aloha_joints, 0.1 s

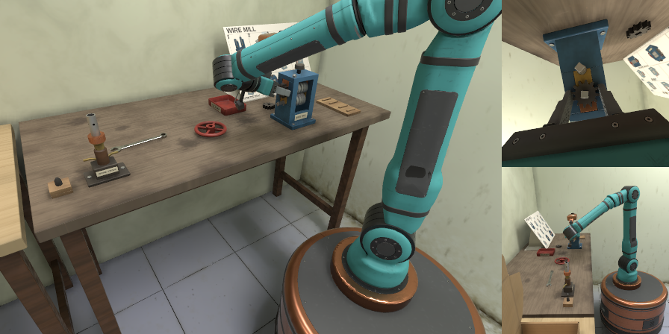R joints -53 -1 120 -56 103 126, 467 242 926, 38 -85 -37, 91 42 -3, 47. Base. Camera -460 533 1257, 81 -18 -55, -18 -98 4
[-0.931, -0.022, 2.094, -0.980, 1.789, 2.207, 0.43, 0.000, 0.000, 0.000]

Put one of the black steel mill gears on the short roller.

[-0.930, -0.022, 2.092, -0.981, 1.790, 2.204, 0.57, 0.000, 0.000, 0.001]
